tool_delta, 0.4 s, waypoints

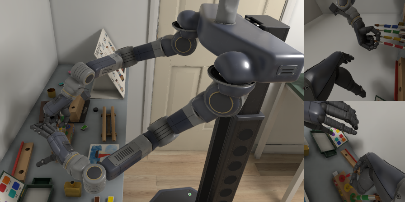R -321 653 774, -4 100 -8, -84 -7 -54, 0, tips 17 36 106, 19 54 108, 7 45 63, -11 43 56, -22 42 51. L -327 608 630, -92 34 17, 14 72 -68, 96, tips 15 12 123, 21 -106 124, 4 -106 125, -13 -107 122, -28 -104 102. Base. Camera 788, 4 54 84, 100 -7 0

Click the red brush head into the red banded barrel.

R502506502504498500501t501503499i500497499m500499501r500500500l500500500 L500501502i500500500m500500500 B500500500
